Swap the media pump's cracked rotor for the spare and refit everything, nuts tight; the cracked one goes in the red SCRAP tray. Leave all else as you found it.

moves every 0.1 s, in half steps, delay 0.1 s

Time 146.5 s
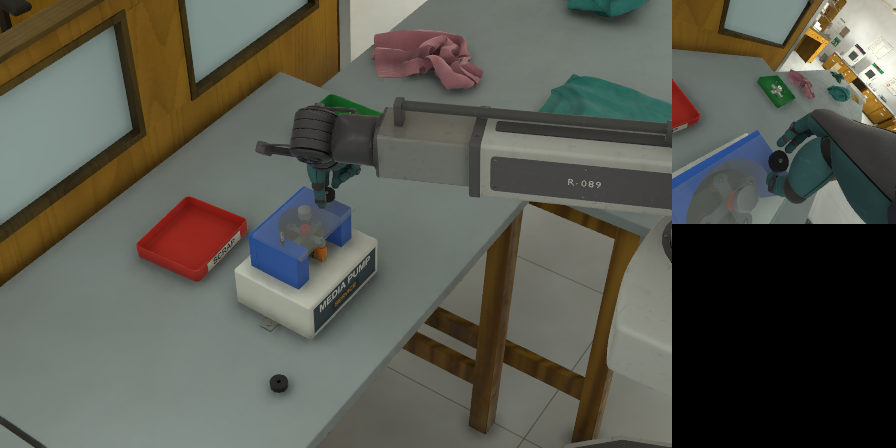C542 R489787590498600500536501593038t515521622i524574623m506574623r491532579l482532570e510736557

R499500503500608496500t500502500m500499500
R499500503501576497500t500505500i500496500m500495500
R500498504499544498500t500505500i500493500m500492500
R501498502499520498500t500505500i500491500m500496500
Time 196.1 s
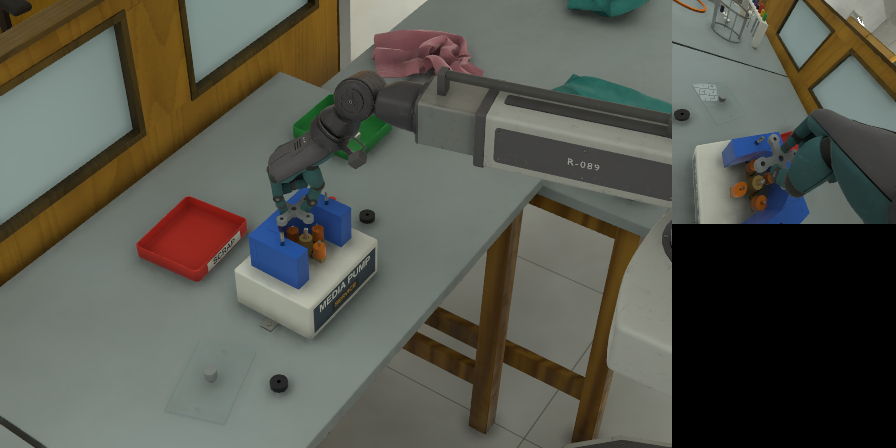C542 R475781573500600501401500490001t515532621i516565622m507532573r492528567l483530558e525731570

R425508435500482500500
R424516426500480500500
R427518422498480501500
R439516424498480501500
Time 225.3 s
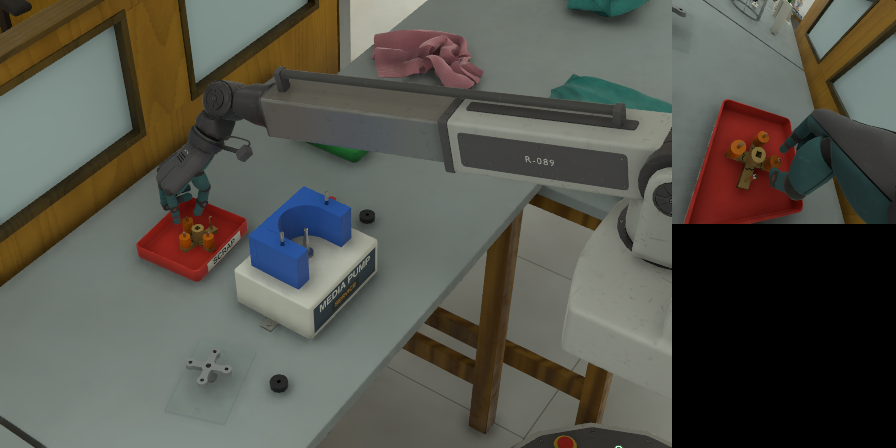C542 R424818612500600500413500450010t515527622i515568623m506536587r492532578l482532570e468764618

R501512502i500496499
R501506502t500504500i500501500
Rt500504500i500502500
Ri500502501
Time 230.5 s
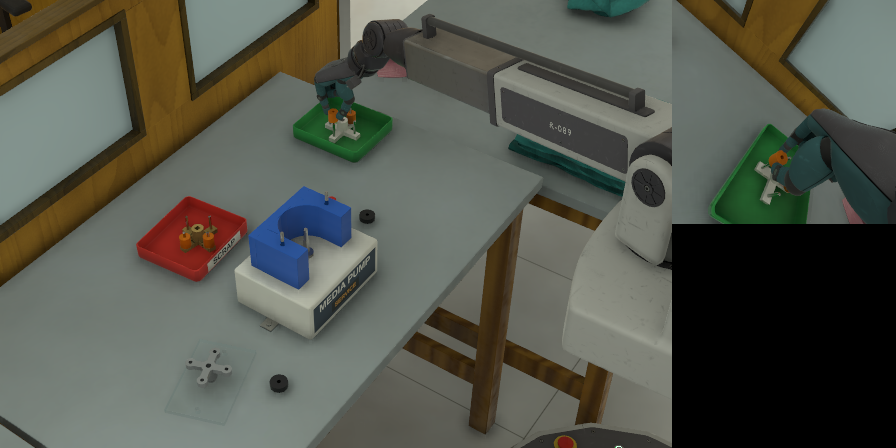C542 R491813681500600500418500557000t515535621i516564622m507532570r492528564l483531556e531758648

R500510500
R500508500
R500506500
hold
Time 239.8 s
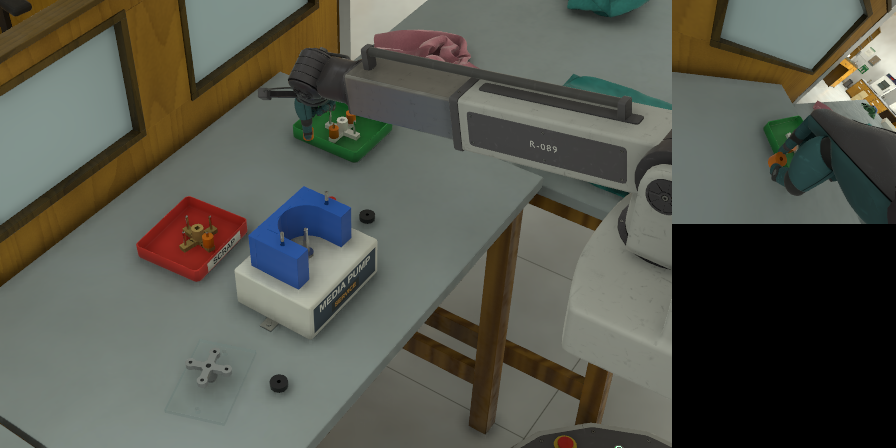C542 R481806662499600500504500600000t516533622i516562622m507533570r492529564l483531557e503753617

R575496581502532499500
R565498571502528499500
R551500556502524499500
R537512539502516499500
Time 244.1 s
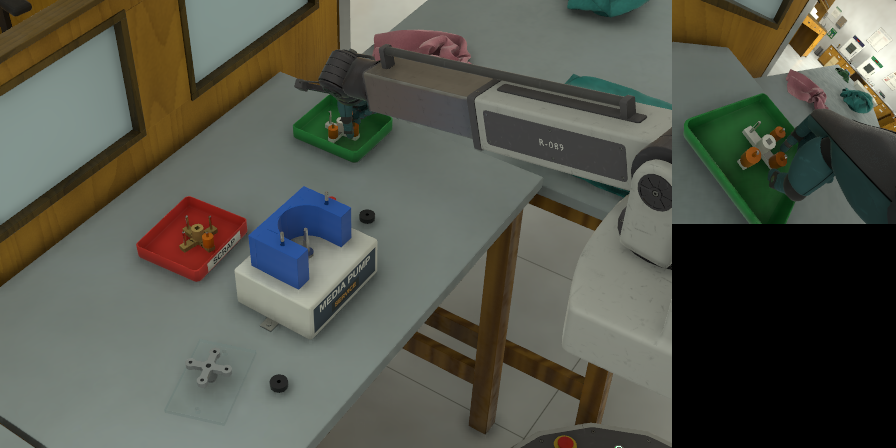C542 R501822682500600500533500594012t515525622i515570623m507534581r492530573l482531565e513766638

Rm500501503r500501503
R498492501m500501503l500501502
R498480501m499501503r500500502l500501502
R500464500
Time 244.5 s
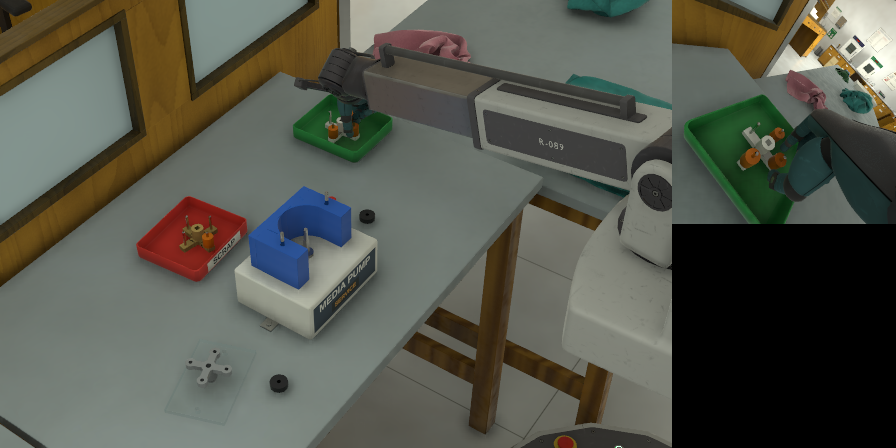C542 R501821682500600500533500594014t515524622i515571623m507535585r492531577l482531569e513766638

R499450498t500501500l500501502
R488456488t500502500i500499500
R479472475t500506498i500494499m500500499r500500498l500501500
R464484458500498500500t500501500i500498500m500501500r499500500l500501501
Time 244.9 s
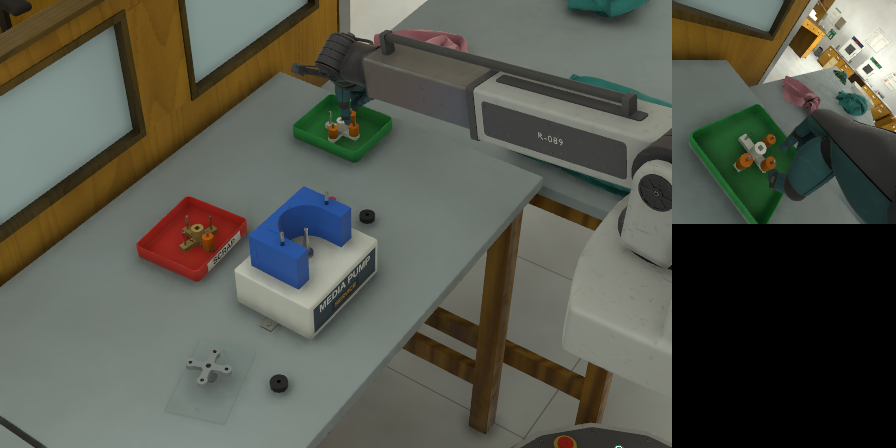C542 R499812680500600500533500594013t515526622i515571623m506536587r492531578l482532570e512758636

R450492441t500502500i500498500r500500499l501500500
R436498426500498500500t500505499i500496499m500499498r500499498l501500499
R428498417500498500500t500499500i499500500m500500501r500500499l500500501
R424496410500496500500i500502500m500500501r500500501
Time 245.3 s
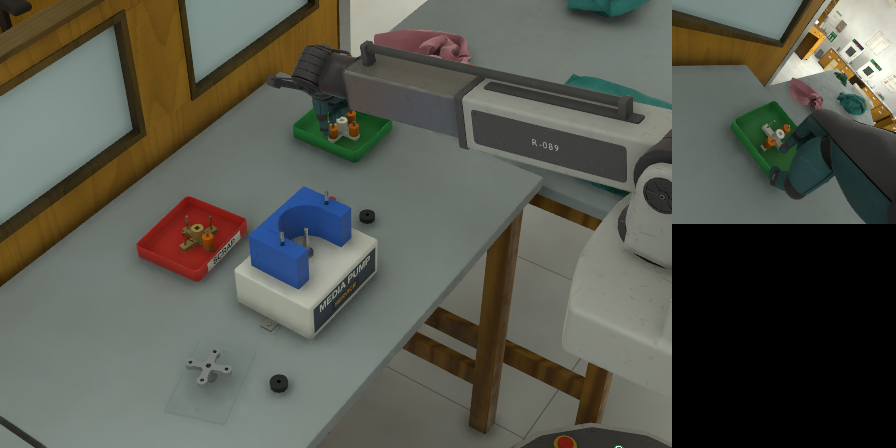C542 R487810666500600500531500595006t515530621i515565622m506536586r492531577l482532569e503756625

R423496408r500500501
R423498411498498501500i500501500
R423498411498496501500
R423496408
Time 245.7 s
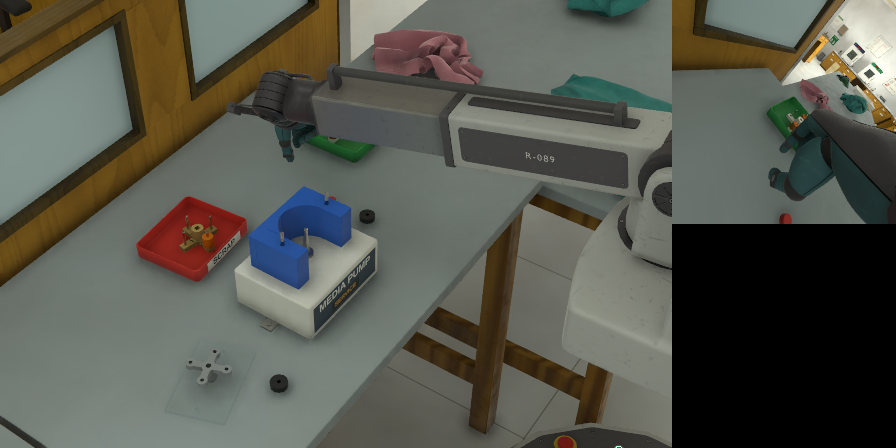C542 R472809648500600501530499595011t515527621i515568623m506537587r491531579l481532571e489756608

R423496408498498501500
R423496411498496501500
R424496413
R426496413500498500500
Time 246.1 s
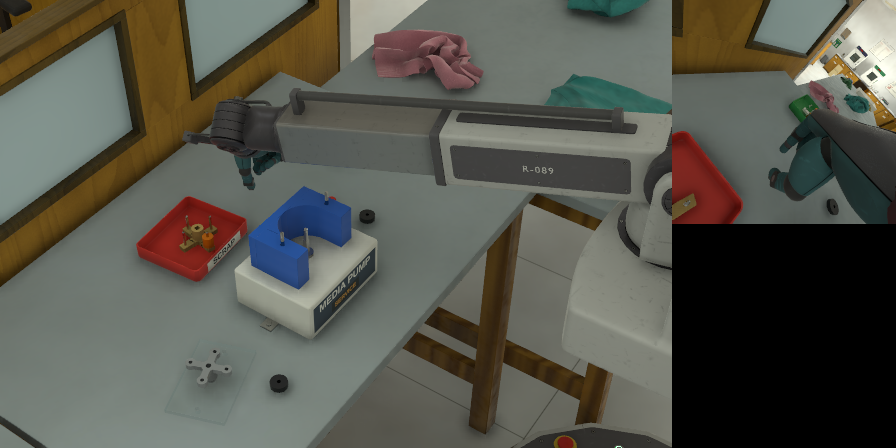C542 R453808624499600501527499596011t515527622i515568623m506537587r491531579l481532571e474755590

R428496417500496500500
R440496429
R451500443498498501500
R466512462
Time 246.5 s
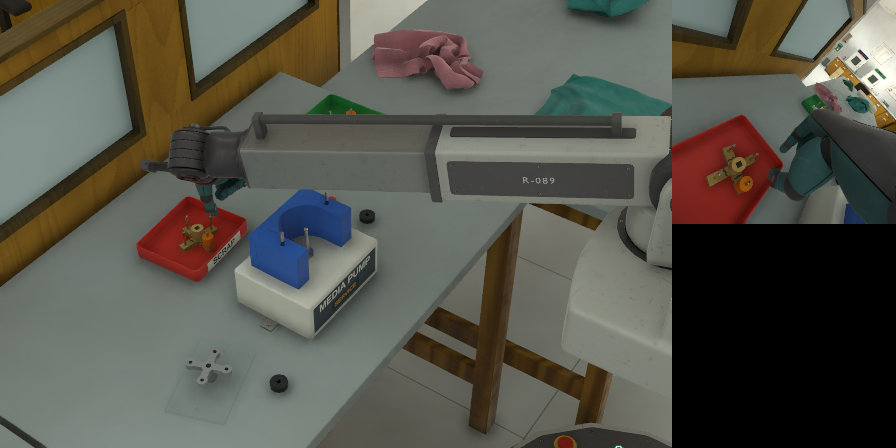C542 R438808607500600501525499597011t515527622i515568623m506537587r491531579l481532571e460755574

R480524477
R491526489
R497522499
R501516502
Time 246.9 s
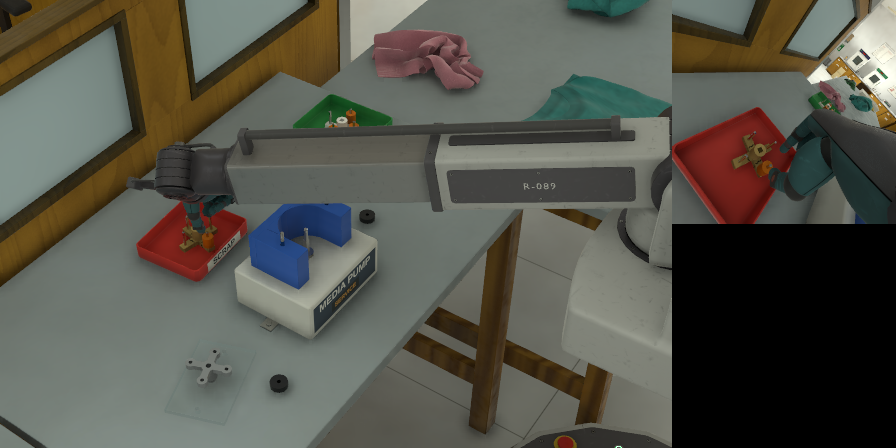C542 R434812602499600501525499597011t515527622i515568623m506537587r491531579l481532571e455758569

R501510502
hold
hold
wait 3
R502500503
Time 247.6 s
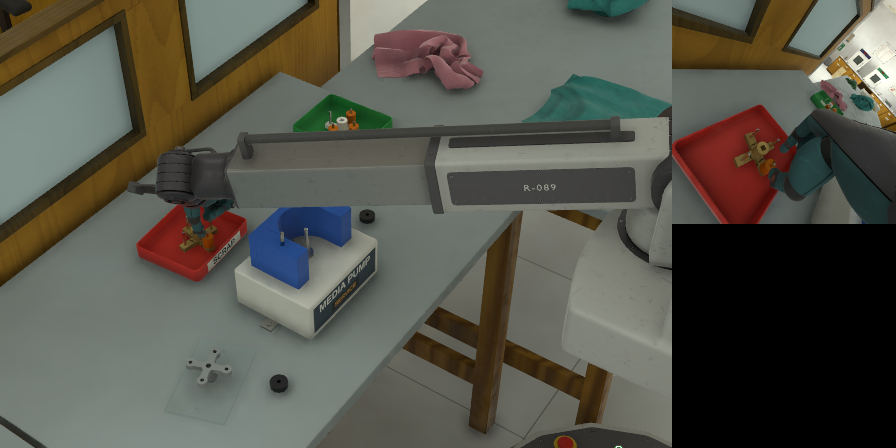C542 R434814602499600501525500597011t515527622i515568623m506537587r491531579l481532571e455760569

R504500502
hold
hold
R501512502500502500500
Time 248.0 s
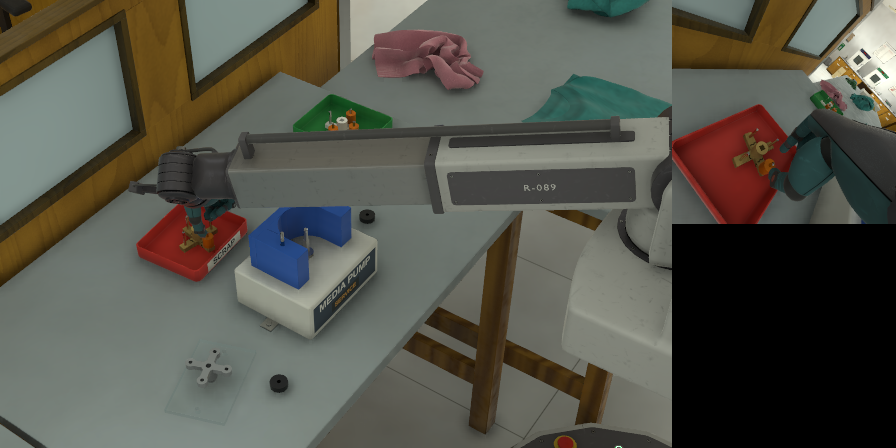C542 R435814602499600501525500597011t515527622i515568623m506537587r491531579l481532571e456760569

R500524500499504498500
R500530500497504499500
R501528502t500501500i500501500
R501522502t500504500i500498500
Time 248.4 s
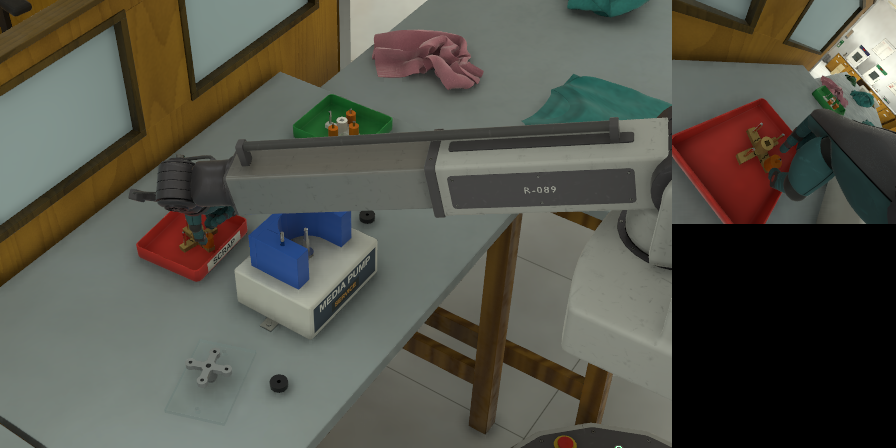C542 R434820602500600500527500596011t515527622i515568623m506537587r491531579l481532571e455764569

R501512502
R501504502t500504500
Rt500503501i500497500
Rt499503501i500497500
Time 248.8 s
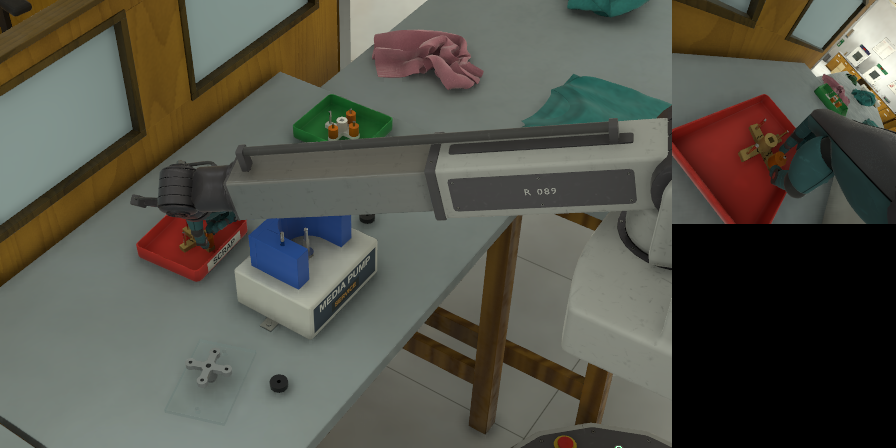C542 R435822602500600500527500596006t515531622i515566623m506537587r491531579l481532571e455767569

Rt500503500
Rt500501500i501496500
Rt501504498m500500499r500500499l501500499
Rt501507497i501494499m501498496r500499496l501500497
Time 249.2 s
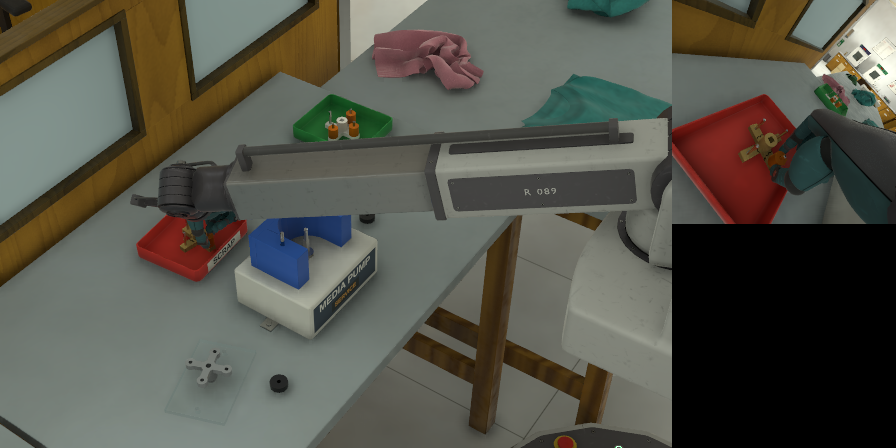C542 R435822602500600500527500596004t515532622i516564623m506537587r491531579l481532571e455767569

Rt501508497l502499496
R501498502t501508498i501493499m500498496r500499496l502499496
R501490502m500498496r500499496l502499496
R501478502i501492498m500498496r500499496l501499496
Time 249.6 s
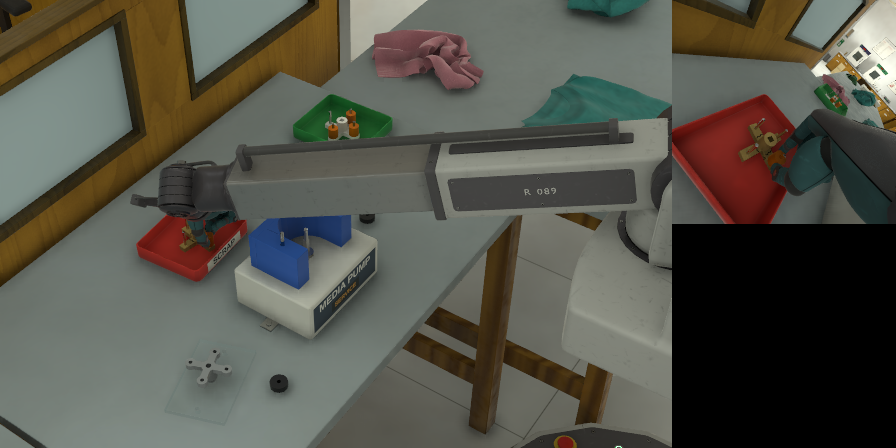C542 R435822602500600500527500596001t515533622i516564622m506534583r492530575l483531566e455767569

R501460502t501508498m500499496r500499496l501499496
R502450503m500499496r500499496l501500497
R506452510500502500500t501509497m500499496r500499496l501500498
R512464521m500499496r500499496l501500498
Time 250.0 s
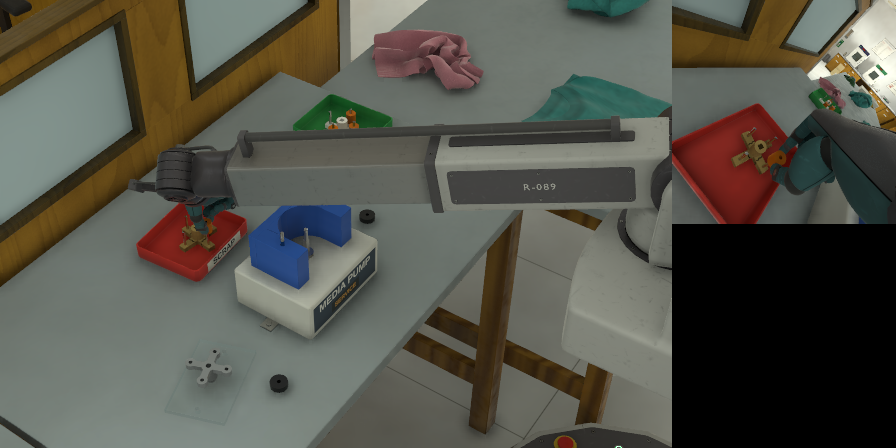C542 R435813602500600500527500596000t515533622i516563622m507533578r492529570l484530561e455760569

R522480538500504500500i501492498m500499496r500499496l500500498
R532490555500506500500i501491498m500500496r500500496
R543494574500508500500l500501499
R552496585502508499500t501509497m500500497r500500497l500501499
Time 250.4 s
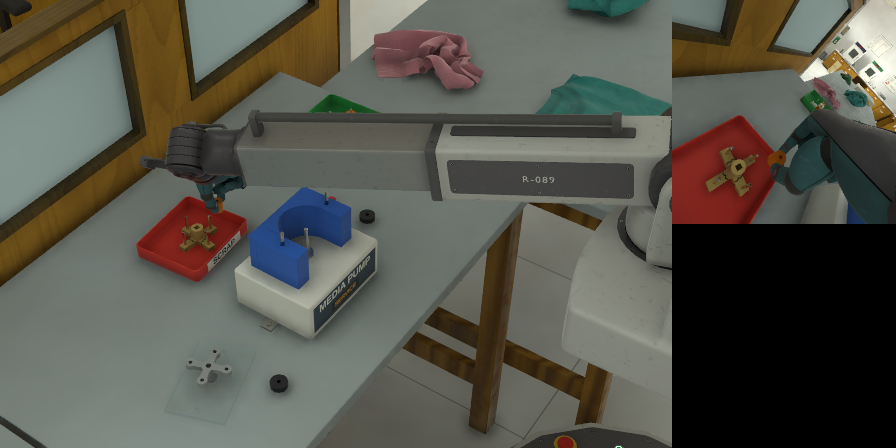C542 R440809610499600500530501595000t515534622i516564622m507532573r492528567l483530559e459755576

R557496594502510499500r500500497
R559496598500510500500i502490498m500500498l501500499
R557496599500510500500t501510497r500501497
R559496598500510500500i502489498
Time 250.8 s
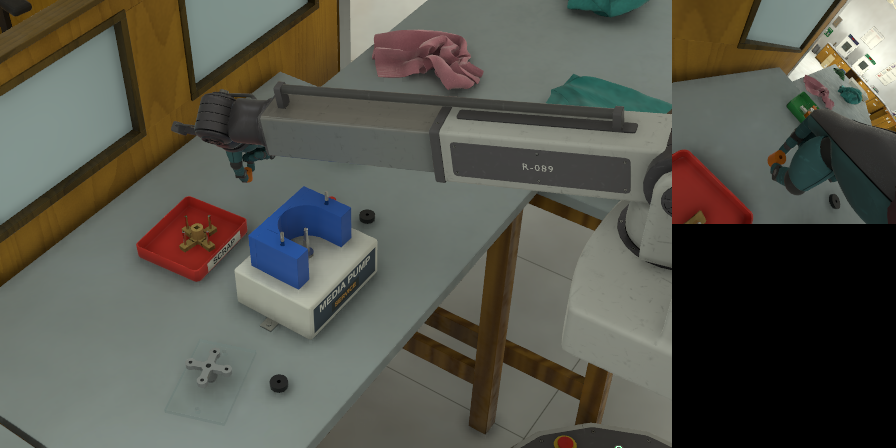C542 R453808632500600500538500593000t515534622i516564622m507532570r492528565l483531557e468754594

R559496598502510499500t501511496i501488497
R559496598502510499500
R559496598500510500500t501511496
R559496598500510500500
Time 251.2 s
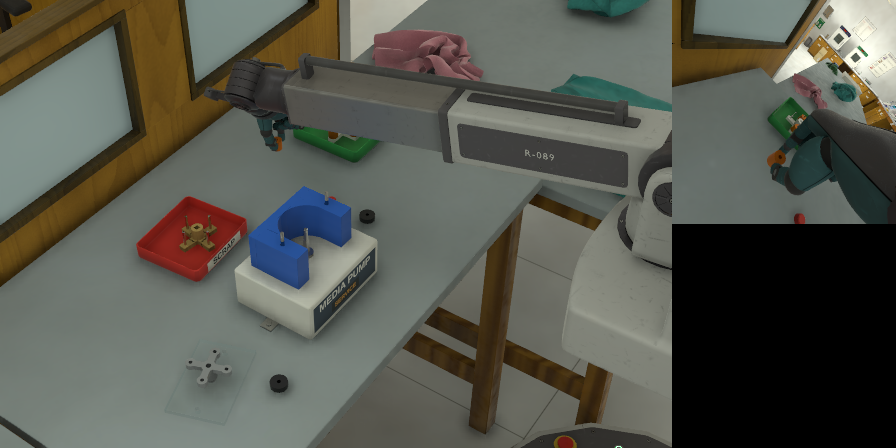C542 R466807654500600500545500589000t515534622i516563622m507532570r492529564l483531556e477754613

R559496598502510499500
R558496596502510499500
R556496592503510501500
R549496585501508502500
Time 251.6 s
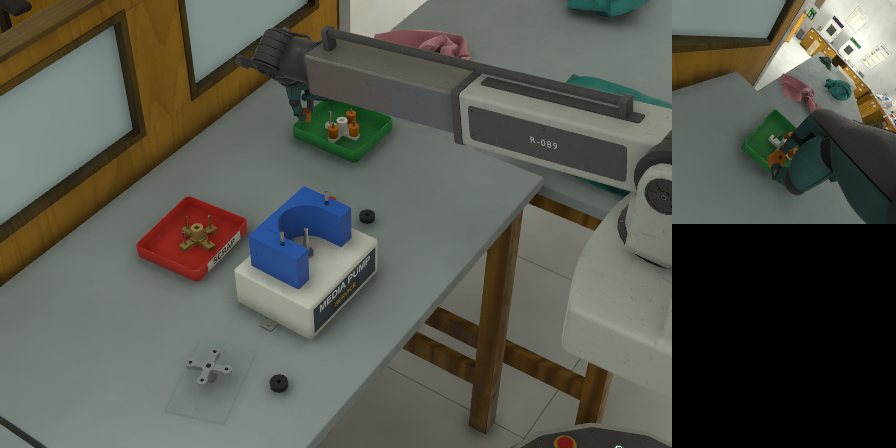C542 R479806676500600500552500586000t515534622i516563622m507532570r492529564l483531556e487753632

R540498569500506500500
R531504554502506499500
R520516535502504499500
R511526519
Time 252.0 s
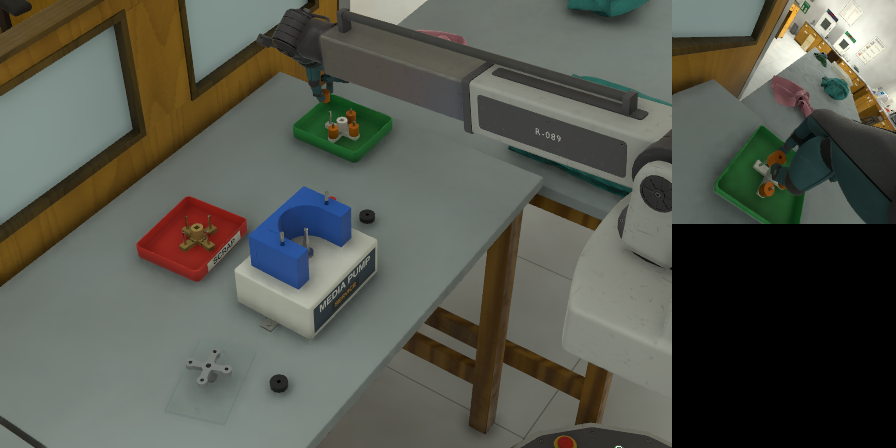C542 R487806689499600500556500583000t515534622i516563622m507532570r492529564l483531556e493753647

R505526509
R501520502
R500512500
R500508500
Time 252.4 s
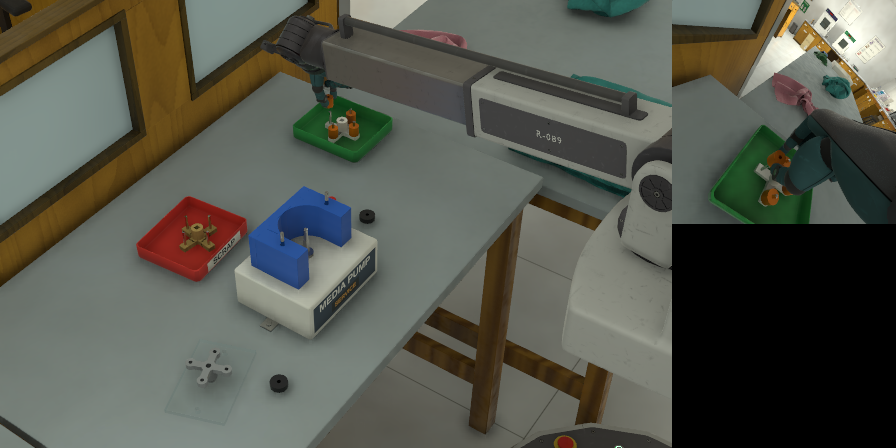C542 R489811691500600500556500583000t515534622i516563622m507532570r492529564l483531556e494758649

hold
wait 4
R499500498
hold
hold
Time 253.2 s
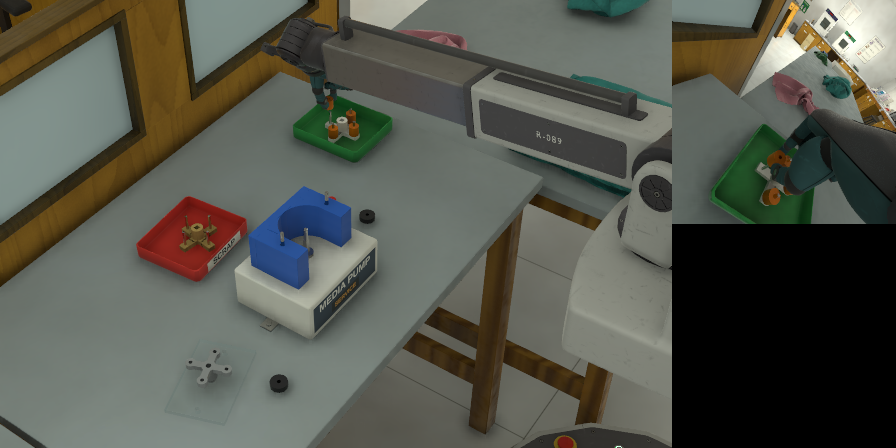C542 R489812691500600500556500583000t515534622i516563622m507532570r492529564l483531556e494758649

hold
R503506498
R504510495
R503510498
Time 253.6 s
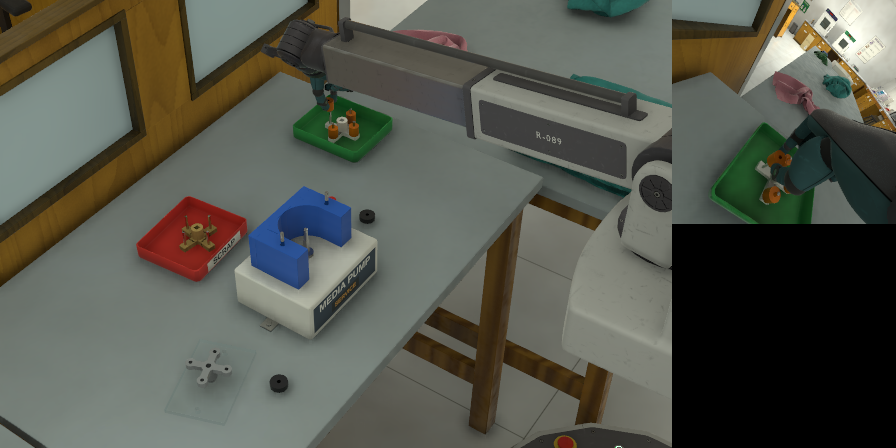C542 R489813691500600500556500583000t515534622i516563622m507532570r492529564l483531556e495759649

R502510499
R502508499
R500506500
hold
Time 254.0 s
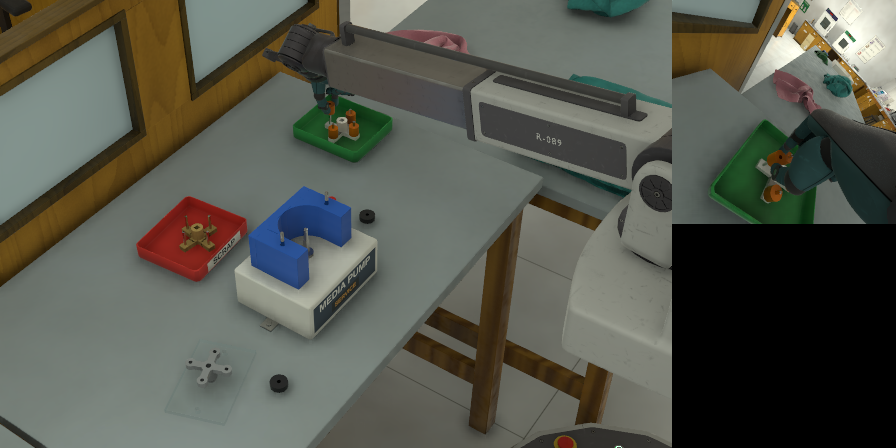C542 R490815690500600500556500583000t515534622i516563622m507532570r492529564l483531556e495761648

hold
hold
R500512500
R500524500
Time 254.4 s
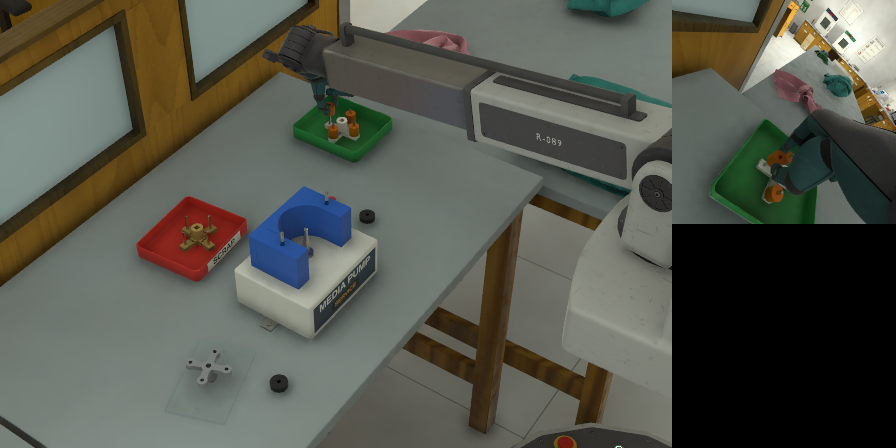C542 R489815690500600500556500583000t515534622i516563622m507532570r492529564l483531556e495761648

R501528502
R501526502t501509497i501491498
R500520500t500503499i500497499r500500499
R500512500t500499500i500501500r500500501
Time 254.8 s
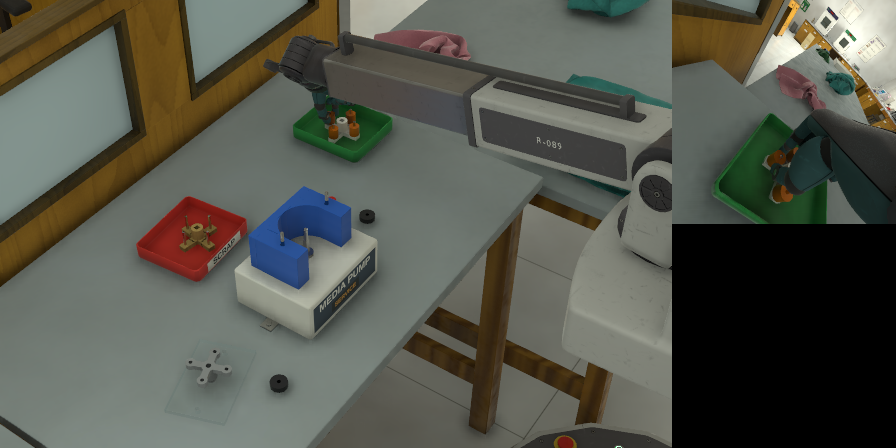C542 R490821690500600500556500583000t515534622i516563622m507532570r492529564l483531556e495766648

Rr499500500
R500502500t500499500i500501500r500500499
Rt500499500r500500499
Rt500497500i500503500
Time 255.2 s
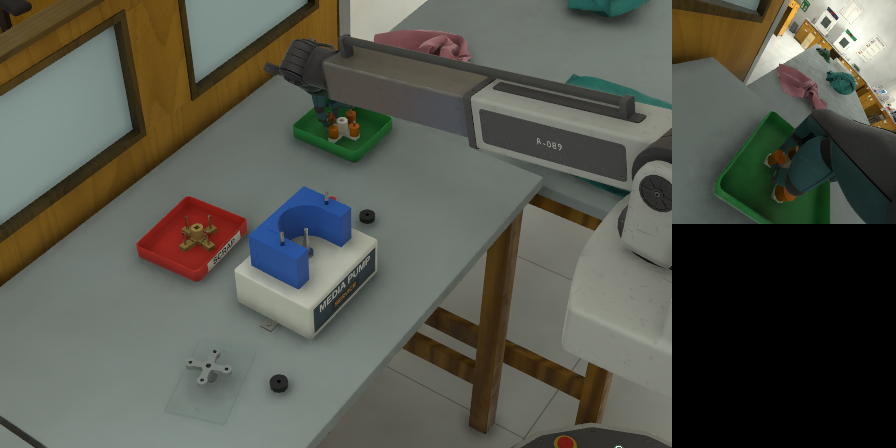C542 R490823690500600500556500583001t515532622i516565622m507532570r493529564l483531556e495768648

Rt500498500i500502500
Rt500495500i500505500m500500503r500500502l500500502
Rt500494500m500501507r499499505l499500508
Ri499504501m500501506r499501509l499500507
